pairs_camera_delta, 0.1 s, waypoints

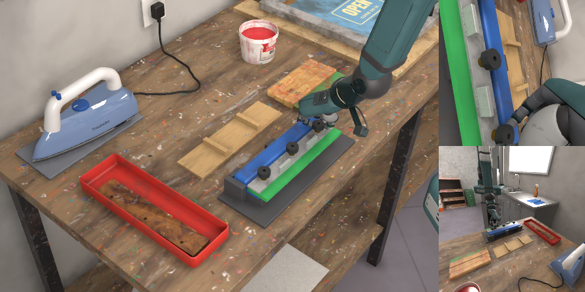R 226 -50 1350, 22 38 90, -95 -14 29, 12, tips 15 29 124, 15 68 126, 6 43 75. Base. Camera 955, -1 -74 -67

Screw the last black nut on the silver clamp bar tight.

position x=+0 y=+0 z=+0 rotation rx=-14.1 ry=+10.8 rz=+20.7 grip=-12 thumb thumb_x=+1 thumb_y=+12 thumb_z=-3 index index_x=+2 index_y=-14 index_z=-3 middle middle_x=+0 middle_y=+0 middle_z=-3 | base forward=+0 left=+0 turn_left=+0.0
